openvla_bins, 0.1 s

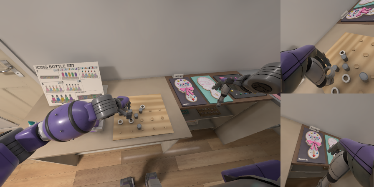R 394 10 482, 0 67 75, 34 -70 63, 96, tips 15 -12 123, 21 106 124, 4 106 125, -13 107 122. L -81 99 526, 1 66 75, -21 74 -64, 26, tips 15 -25 124, 24 -67 125, 6 -67 125, -10 -42 56. Base. Camera 1429, 0 -66 -75

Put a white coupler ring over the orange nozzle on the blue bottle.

128 128 128 128 128 128 255 128 128 128 128 128 128 128 128 128 128 128 128 109 128 124 128 104 103 31 128 128 128 128 128 128 128 128 128 128 128 128 128 128 128
